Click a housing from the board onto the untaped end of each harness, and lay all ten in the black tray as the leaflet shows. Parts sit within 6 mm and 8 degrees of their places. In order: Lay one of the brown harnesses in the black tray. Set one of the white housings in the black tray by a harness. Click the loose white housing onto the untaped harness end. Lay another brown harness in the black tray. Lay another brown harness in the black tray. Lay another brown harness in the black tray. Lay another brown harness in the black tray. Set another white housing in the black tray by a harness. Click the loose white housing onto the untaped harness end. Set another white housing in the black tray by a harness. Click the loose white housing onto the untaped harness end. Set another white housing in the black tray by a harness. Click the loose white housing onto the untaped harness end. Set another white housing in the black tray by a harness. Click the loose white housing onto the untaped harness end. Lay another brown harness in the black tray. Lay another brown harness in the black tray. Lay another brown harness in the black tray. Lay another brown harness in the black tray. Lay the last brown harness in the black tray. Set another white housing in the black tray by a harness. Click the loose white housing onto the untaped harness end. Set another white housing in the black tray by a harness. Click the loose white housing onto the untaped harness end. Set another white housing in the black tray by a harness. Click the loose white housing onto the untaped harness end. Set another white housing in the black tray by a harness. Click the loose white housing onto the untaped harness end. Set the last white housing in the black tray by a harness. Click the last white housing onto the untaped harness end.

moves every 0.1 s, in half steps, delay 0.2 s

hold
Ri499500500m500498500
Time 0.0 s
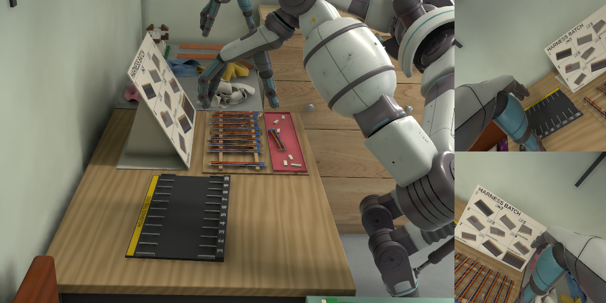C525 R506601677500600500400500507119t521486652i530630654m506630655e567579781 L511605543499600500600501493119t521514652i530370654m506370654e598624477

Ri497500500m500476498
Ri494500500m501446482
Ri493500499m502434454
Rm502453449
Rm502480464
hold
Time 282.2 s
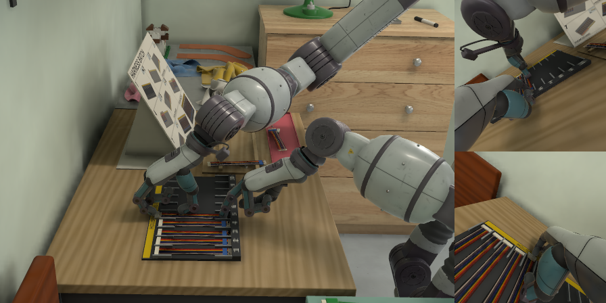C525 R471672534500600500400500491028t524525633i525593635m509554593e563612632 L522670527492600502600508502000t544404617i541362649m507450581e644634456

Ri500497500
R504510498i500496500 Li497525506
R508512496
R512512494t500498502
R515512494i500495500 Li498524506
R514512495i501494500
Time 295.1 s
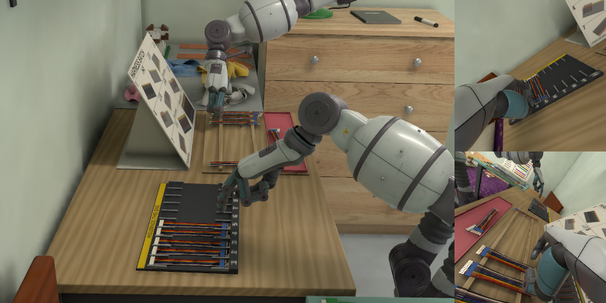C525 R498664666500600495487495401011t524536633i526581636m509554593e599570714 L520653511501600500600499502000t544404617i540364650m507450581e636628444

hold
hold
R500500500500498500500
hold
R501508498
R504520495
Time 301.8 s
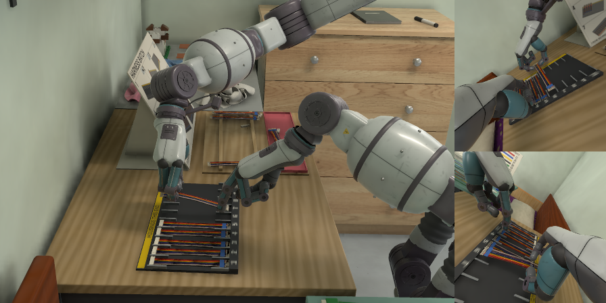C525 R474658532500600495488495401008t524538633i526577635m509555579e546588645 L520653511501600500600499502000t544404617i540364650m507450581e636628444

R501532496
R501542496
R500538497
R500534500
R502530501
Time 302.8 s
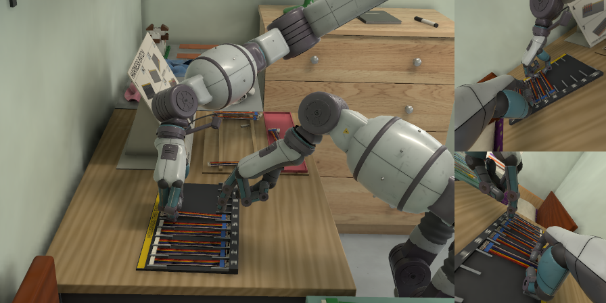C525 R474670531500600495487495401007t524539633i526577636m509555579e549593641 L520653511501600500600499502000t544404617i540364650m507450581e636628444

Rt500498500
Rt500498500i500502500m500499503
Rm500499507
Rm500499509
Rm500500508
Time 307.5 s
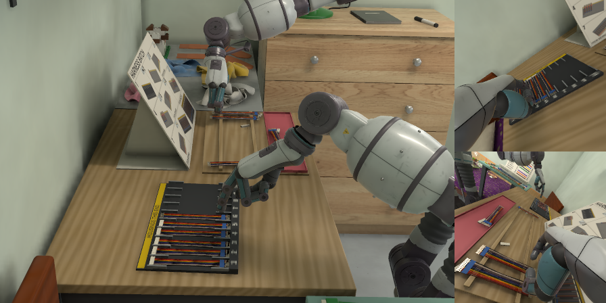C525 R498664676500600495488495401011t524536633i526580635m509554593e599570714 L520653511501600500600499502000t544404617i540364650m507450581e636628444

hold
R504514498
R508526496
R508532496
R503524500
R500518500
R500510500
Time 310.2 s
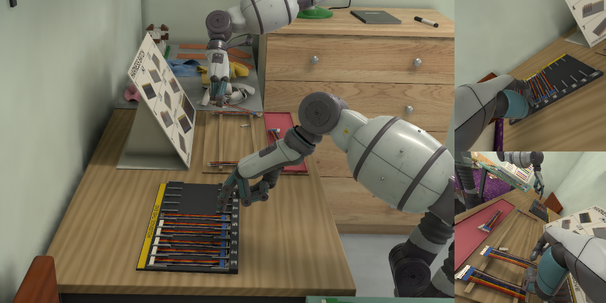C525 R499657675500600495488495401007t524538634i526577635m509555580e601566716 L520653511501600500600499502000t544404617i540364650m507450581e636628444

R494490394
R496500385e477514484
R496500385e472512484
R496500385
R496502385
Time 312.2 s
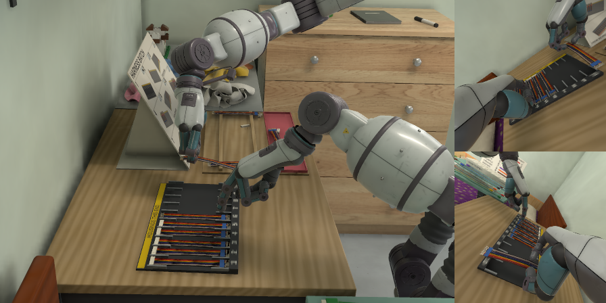C525 R482652563500600495487495401008t524538634i526577636m509555579e560584675 L520653511501600500600499502000t544404617i540364650m507450581e636628444

R468510407e461510417
R478520437
R489526471499502502500
R498524493
R500516500
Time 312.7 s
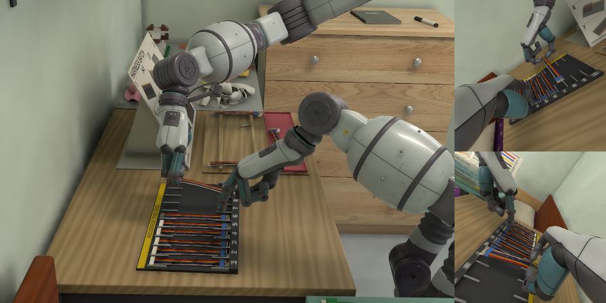C525 R475655540500600495488495401008t524538634i526577636m509555579e549587653 L520653510501600500600499502000t544404617i540364650m507450581e636628444

R498506499
R498504499
hold
hold
hold
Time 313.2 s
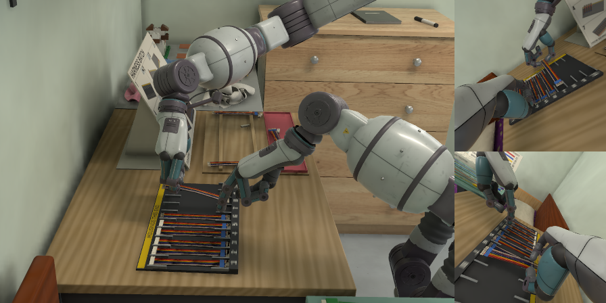C525 R475658540500600495487495401008t524538634i526577636m509555579e549588652 L520653511501600500600499502000t544404617i540364650m507450581e636628444

hold
hold
R501514498
R501530498
R503542500
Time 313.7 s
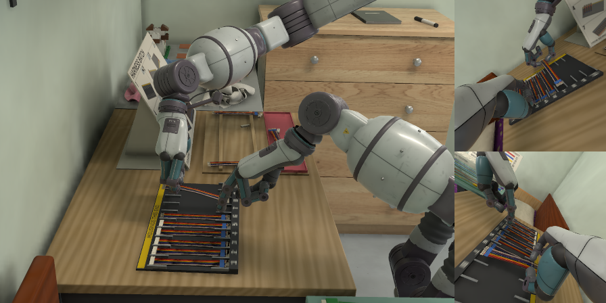C525 R475659540500600495487495401008t524538634i526577636m509555579e549589652 L520653511501600500600499502000t544404617i540364650m507450581e636628444

R500542500
R499536502
R499530502t502513493i502489495
R500518500
R501512498t501510495i501491496
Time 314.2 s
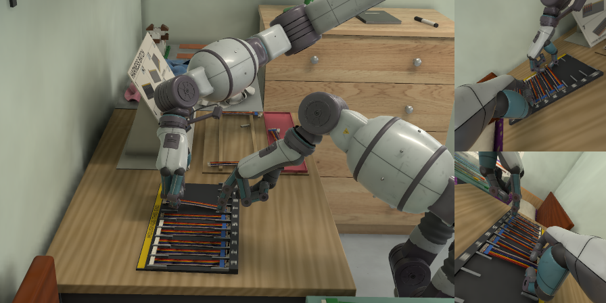C525 R475668540500600495487495401008t524538634i526577636m509555579e551593649 L520653511501600500600499502000t544404617i540364650m507450581e636628444

Rt500503499i501497499
Rt500499501i500500499
hold
Rt500498500i500501499
Rt500498500i500502500
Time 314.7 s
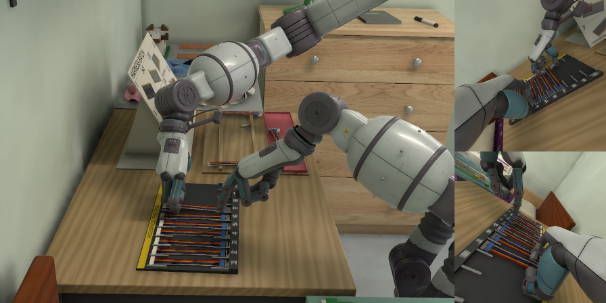C525 R475670540500600495487495401008t524538634i526577636m509555579e552594648 L520653511501600500600499502000t544404617i540364650m507450581e636628444

Rt500497500i500503500
Rt500497500
hold
Rt500499500
Rt500501500m500499503
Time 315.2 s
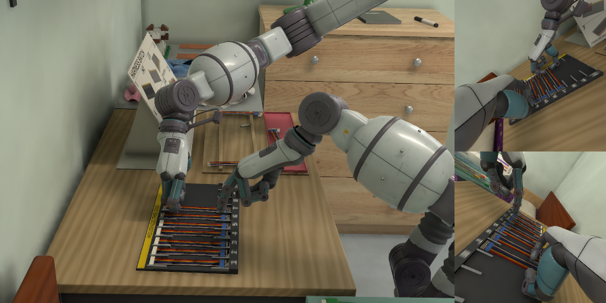C525 R475670540500600495487495401013t524534633i526580635m509555579e552594648 L520653511501600500600499502000t544404617i540364650m507450581e636628444

Rm500499507
Rm500500507
R500498500t500501500m500500508
R500488500m500500507e492488507
R500474503
R501456508
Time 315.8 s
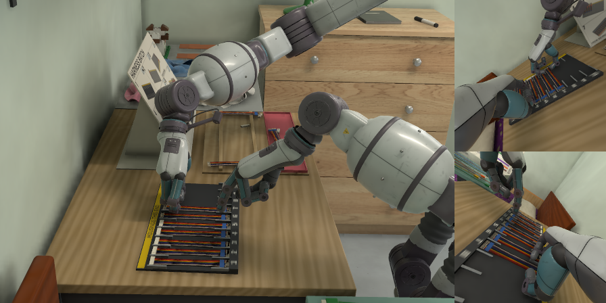C525 R475670540500600495487495401012t524535633i526580635m509554587e552594648 L520653511501600500600499502000t544404617i540364650m507450581e636628444

R503448522m500500501
R509460557
R517486592
R520502614e541490585
R519500616e542486583
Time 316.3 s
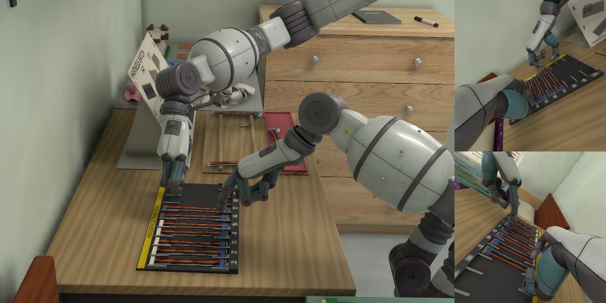C525 R476660545499600495487495401011t524536633i526580635m509554592e551589656 L520653511501600500600499502000t544404617i540364650m507450581e636628444

R517498615e543484579
R521504613
R519500613
R517498615
R520502614501498498500e545480563
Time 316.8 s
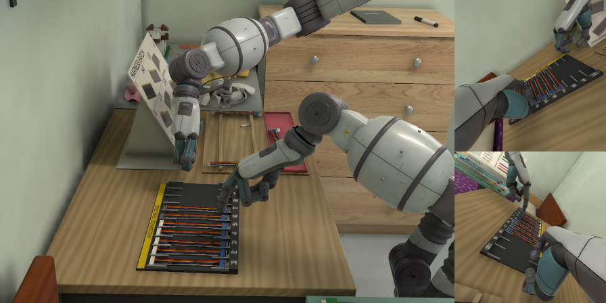C525 R481661574499600495487494401011t524536633i526580635m509554592e563586677 L520654511501600500600499502000t544404617i540364650m507450581e636628444

R519502613e545476560
R519500613e545476556 L500500500
R519500613e548478552
R519502613e546478548
R519502613
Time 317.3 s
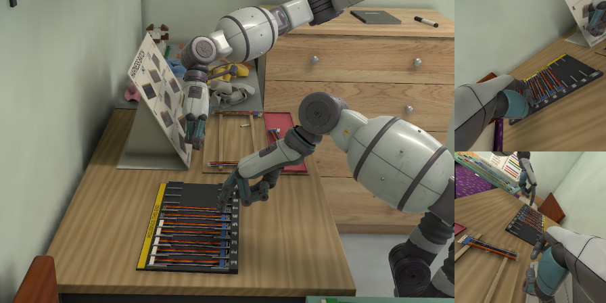C525 R486660604499600495487495401011t524536633i526580635m509554592e576581694 L520653511501600500600499502000t544404617i540364650m507450581e636628444

R519500616
R519500616
R519500613e539476535
R519500613e535474533
R519500613e534476529
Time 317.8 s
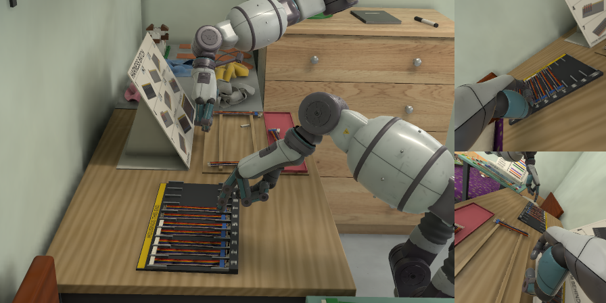C525 R491660637499600495487495401011t524536633i526580635m509554592e590575707 L520653511501600500600499502000t544404617i540364650m507450581e636628444

R519502613e532480525
R519502613e528480522
R519500613
R518500610
R517502602
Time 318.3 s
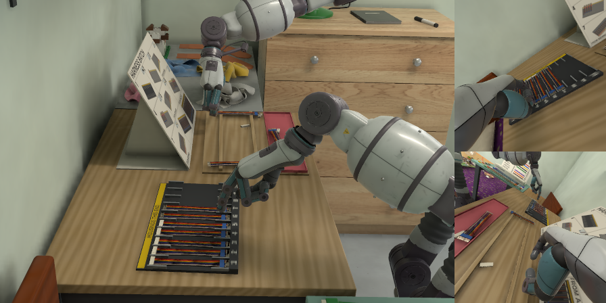C525 R495660663500600494487494401011t524536633i526580635m509554592e597570713 L520653511501600500600499502000t544404617i540364650m507450581e636628444

R512512570
R505518536
R503520512
R501514506
R500506503
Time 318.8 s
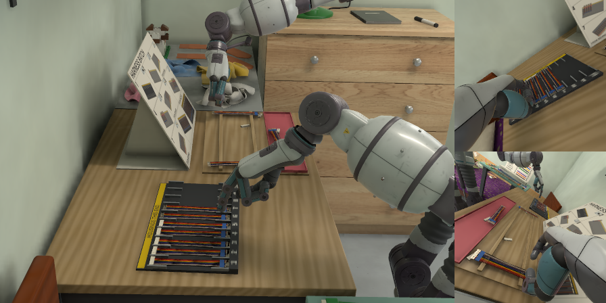C525 R499662685500600494487494401011t524536633i526580635m509554592e601569715 L520653511501600500600499502000t544404617i540364650m507450581e636628444

hold
R502502501
hold
hold
hold
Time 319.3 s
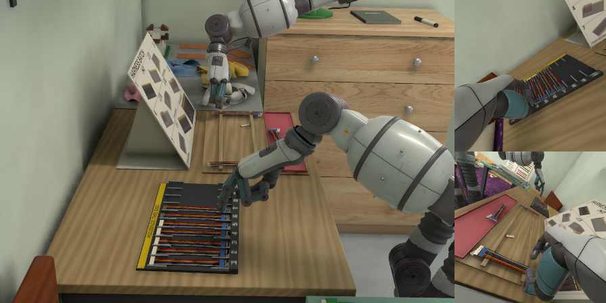C525 R499664686500600495487495401011t524536633i526580635m509554592e601570715 L520653511501600500600499502000t544404617i540364650m507450581e636628444

R503512502500498500500
R508526503
R506532502e496508495
R502526501e494506495
R500516500
R500512500
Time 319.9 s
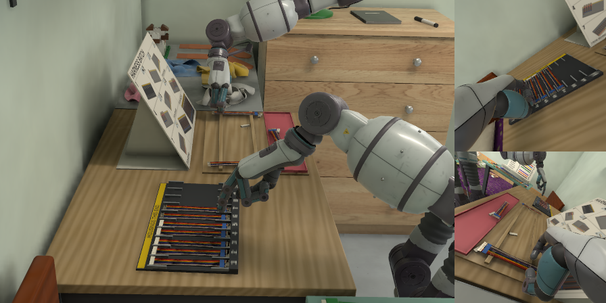C525 R500669686500600495488495401011t524536633i526580635m509554592e600571714 L520653511501600500600499502000t544404617i540364650m507450581e636628444

hold
hold
R501506498t500502501i500497500
Rt500503501i500495500
hold
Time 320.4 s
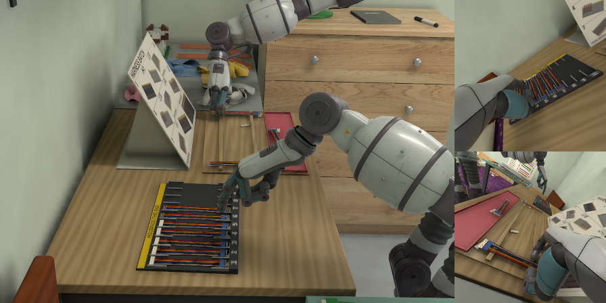C525 R500670686500600495488495401010t524537632i526580635m509554592e600572713 L521653511501600500600499502000t544404617i540364650m507450581e636628444

Ri500495500
Rt501501500i501498499
Rt501506498i501494497m500500497
Rt502511495i502490494m500499496
Ri502489494
Rt501513495i502488494m500500496
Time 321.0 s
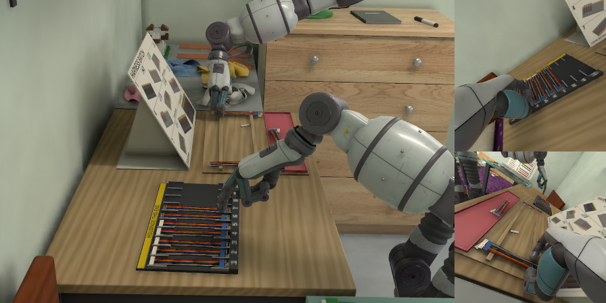C525 R500670686500600495488495401008t524537633i527577635m509554592e600572713 L520653511501600500600499502000t544404617i540364650m507450581e636628444

Rm500500496
Rm500500496
Rm500500496
hold
R501496498m500500496
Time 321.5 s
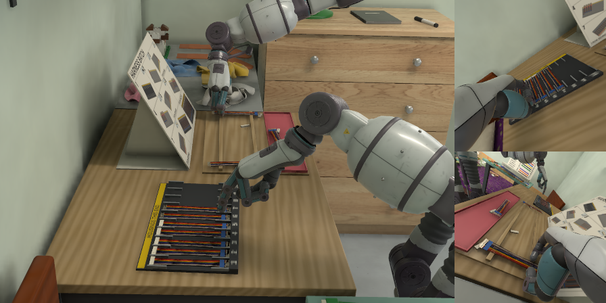C525 R500670686500600495488495401007t524537633i526577635m509554585e600572713 L520653511501600500600499502000t544404617i540364650m507450581e636628444

R501474498
R498446499
R497424500m500502498
R499428484
R500444457e507472513
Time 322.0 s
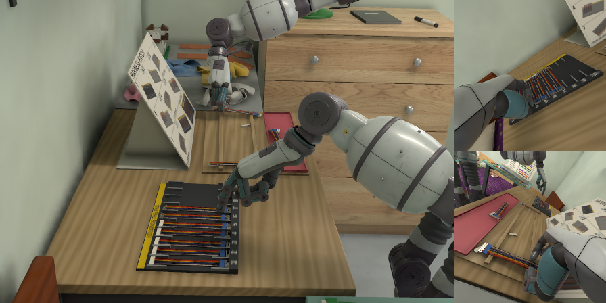C525 R500665686500600495488495401007t524538633i526576635m509554580e601569715 L520653511501600500600499502000t544404617i540364650m507450581e636628444

R496466424e499484504
R493484401e492500497
R494498387e487512490
R497502384e481516488
R494498384e478516486
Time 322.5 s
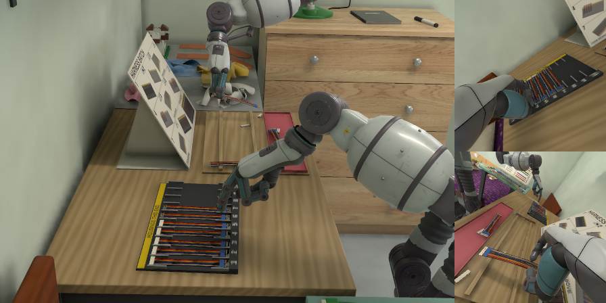C525 R499652672500600495488495401008t524538633i526576635m509556579e602564718 L520653511501600500600499502000t544404617i540364650m507450581e636628444

R494500384e475520480
R493500385e470522477
R491498384e465524473
R488502385e461526469
R486500385
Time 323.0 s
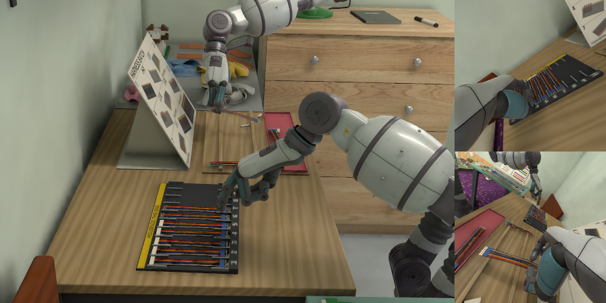C525 R498652642500600495488495401008t524538633i526576635m509556579e596569713 L520653511501600500600499502000t544404617i540364650m507450581e636628444

R481500387
R479500387499502502500
R474500386e445524450
R474500386
R471500387500500500500
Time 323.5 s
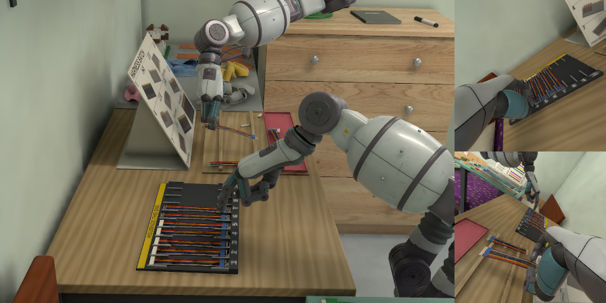C525 R494652613500600495488495401008t524538633i526576635m509556579e584576703 L520653511501600500600499502000t544404617i540364650m507450581e636628444

R470502388
R466500390e440520431
R463498391e440514428
R463500391e442514422
R462500389e444516419
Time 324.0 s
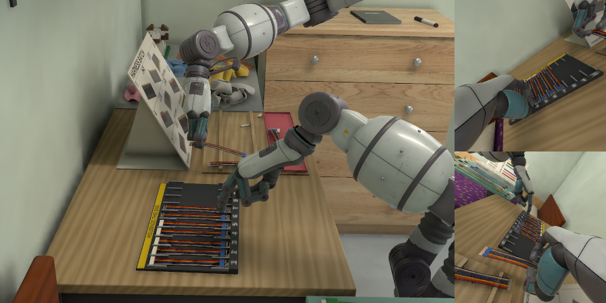C525 R486652583501600495487495401008t524538633i526576635m509556579e568582686 L520653511501600500600499502000t544404617i540364650m507450581e636628444

R464502393e448514417
R466508397e454512416
R471514420e467510431
R486526453
R495528484499502502500
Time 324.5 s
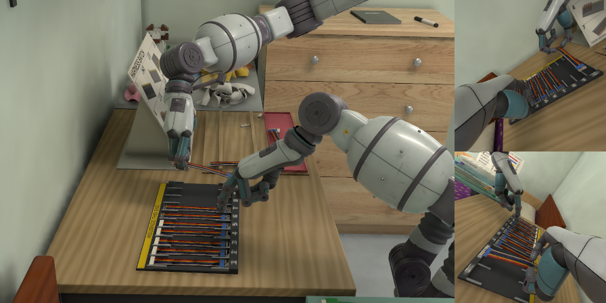C525 R477653555501600495488495401008t524538633i526576635m509556579e554586664 L520653511501600500600499502000t544404617i540364650m507450581e636628444

R498518496
R500510500
R500508500
hold
hold
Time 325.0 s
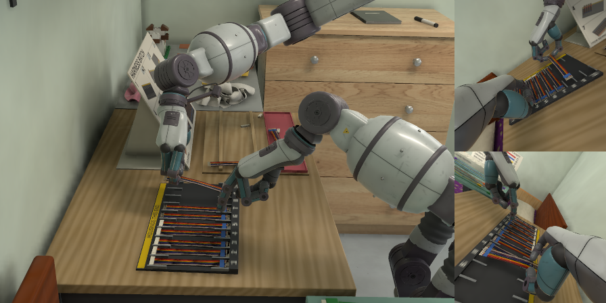C525 R474658549500600495487495401008t524538633i526576635m509556579e552588657 L520653511501600500600499502000t544404617i540364650m507450581e636628444

hold
hold
hold
R501516498
R501532498
R503542500
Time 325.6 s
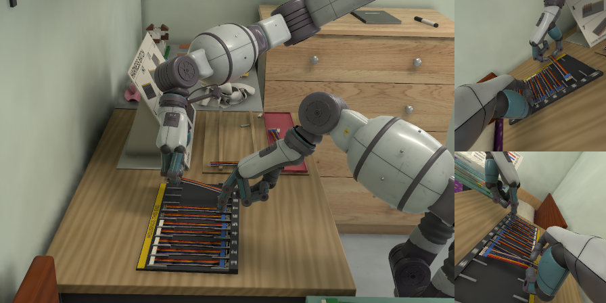C525 R474658549500600495487495401008t524538633i526576635m509556579e552589657 L520653511501600500600499502000t544404617i540364650m507450581e636628444

R502540501
R502536501
R503530500
R500518500
R500510500t502510496i502491497
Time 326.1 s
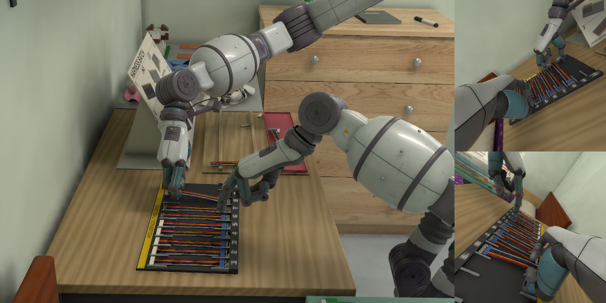C525 R475668549500600495487495401008t524538633i526576635m509556579e554593655 L520653511501600500600499502000t544404617i540364650m507450581e636628444

Rt501503499i501497499
Rt500499500i500501500
hold
Rt499498500i499502500
Rt500497500i499503500m500499503
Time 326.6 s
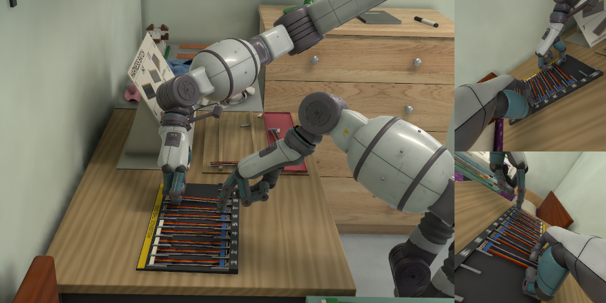C525 R475670548500600495487495401008t524538633i527577636m509556579e554594654 L520653511501600500600499502000t544404617i540364650m507450581e636628444

Rt500499500m500499508
Rm500498509
Rm500499509
Rm500500506
Rm500501504
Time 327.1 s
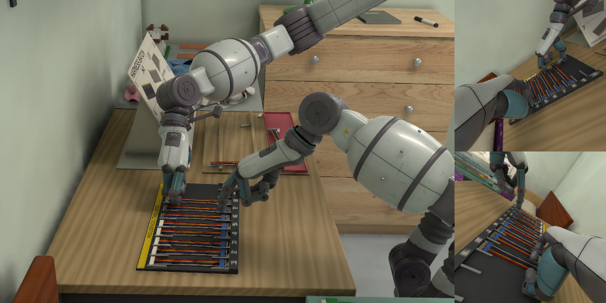C525 R475670549500600495487495401011t524536633i526580636m509554586e554594654 L520653511501600500600499502000t544404617i540364650m507450581e636628444

hold
hold
R498488499
R500474500e493484509
R502454507
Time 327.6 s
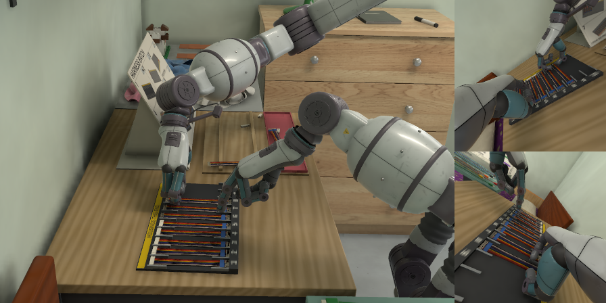C525 R475670549500600495487495401011t524536633i526580636m509554592e554594654 L520653511501600500600499502000t544404617i540364650m507450581e636628444

R510448520500498500500
R528464549500496500500
R545484583500494500500
R553498602500494497500e550488589
R553500605500492497500e553484589
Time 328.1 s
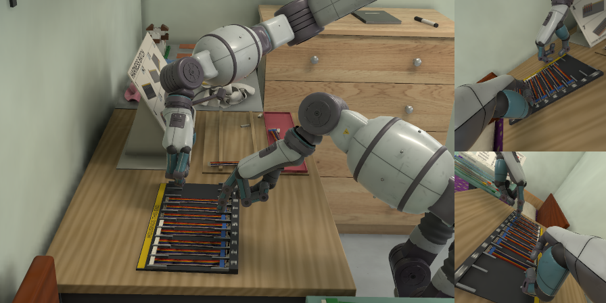C525 R478661555499600495489495401011t524536633i526580636m509554592e555589661 L520653510501600500600499502000t544404617i540364650m507450581e636628444

R551500603498492499500e556484584
R554502603498492499500e560484579
R552500599501494498500
R548502591501494498500
R535516565
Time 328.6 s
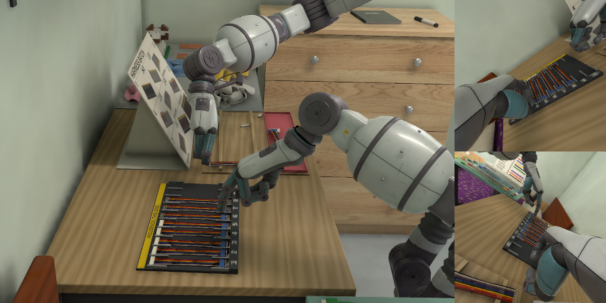C525 R493660584499600495495495400011t524536633i526580636m509554592e572584688 L520653511501600500600499502000t544404617i540364650m507450581e636628444

R517522536500496497500
R506520512
R502512504
R502506501
hold
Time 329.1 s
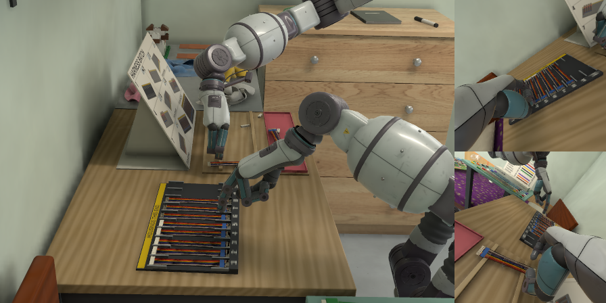C525 R499664594500600495498495400011t524536633i526580636m509554592e578584693 L520653511501600500600499502000t544404617i540364650m507450581e636628444

hold
hold
hold
R503514500500498500500
R506526499
R506530499500498500500
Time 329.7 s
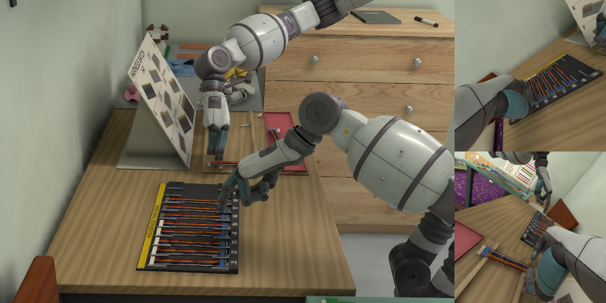C525 R499664594501600495498495400011t524536633i526580636m509554592e578585693 L520653511501600500600499502000t544404617i540364650m507450581e636628444

R502524501
R499516502
R500510500
hold
hold
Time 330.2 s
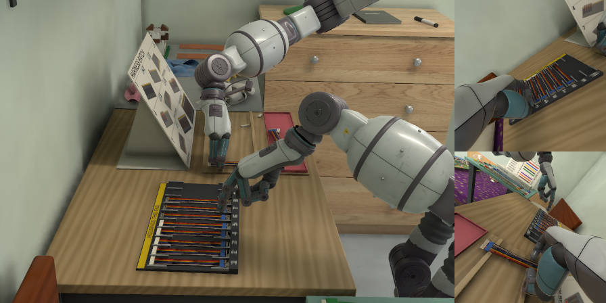C525 R499670594501600495499495400011t524536633i526580635m509554592e579587692 L520653511501600500600499502000t544404617i540364650m507450581e636628444

Rt500501501i500498500
Rt500504501i500495500
hold
Ri500495500
Rt500500499i500498499
Rt501505497i501494496m500500497
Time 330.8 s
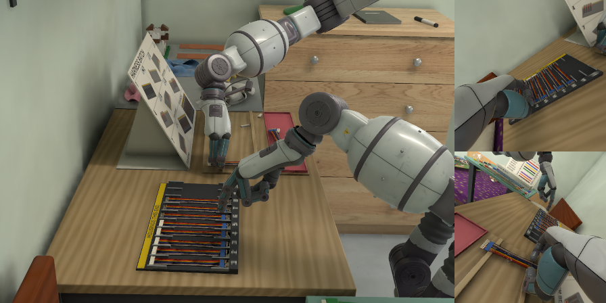C525 R500670594501600495499495400008t524537633i526577636m509554592e579587692 L520653511501600500600499502000t544404617i540364650m507450581e636628444

Rt501510495i502490494m500499496
Rt501512496i502489495
Ri502488495m500500496
Rm500500496
Rm500500496
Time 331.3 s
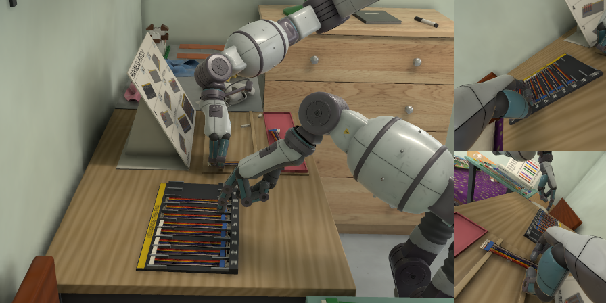C525 R499670594501600495499495400007t524537632i526576635m509554588e579587692 L520653511501600500600499502000t544404617i540364650m507450581e636628444

Rm500500496
hold
R500502500m500500496
R500484500
R500460500e496478515
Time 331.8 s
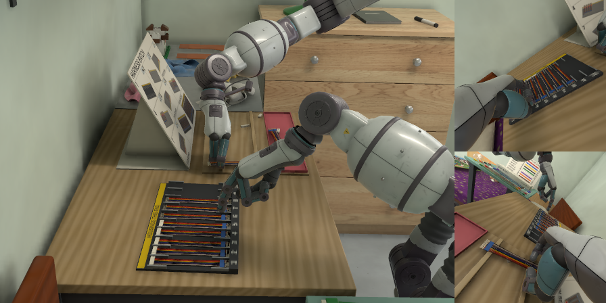C525 R500670594501600495499495400008t524537633i526576635m509554582e579587692 L520653511501600500600499502000t544404617i540364650m507450581e636628444

R499434502t501513495m500502498
R498426496
R484436475500502500500
R468454450500504500500
R452476425500506497500
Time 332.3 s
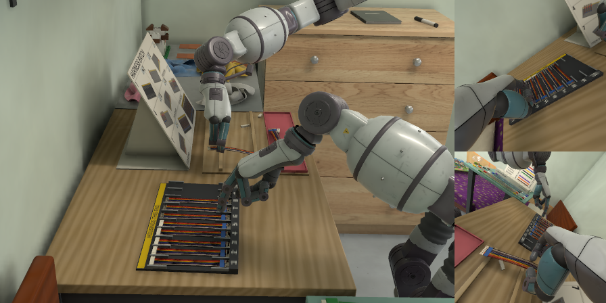C525 R499657593500600495499495400008t524537633i526576636m509556579e578582695 L520653511501600500600499502000t544404617i540364650m507450581e636628444

R440492411498508499500e437512431
R436502403500510500500e435512424
R435502404502510501500e439512419
R440506408502510501500e444514419
R445510417500508503500e453512423
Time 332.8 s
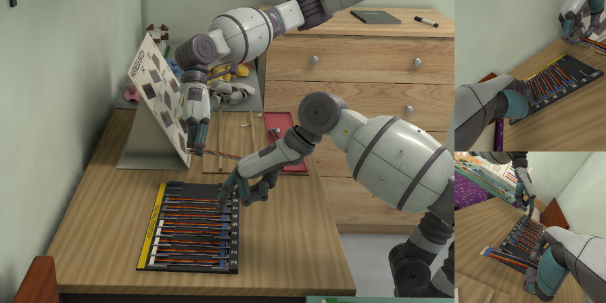C525 R485652572501600495492495400008t524537633i526576636m509556578e565583681 L520653511501600500600499502000t544404617i540364650m507450581e636628444

R465520445e472512445
R482528474499504502500
R495526494
R500516497
R498506499500500503500
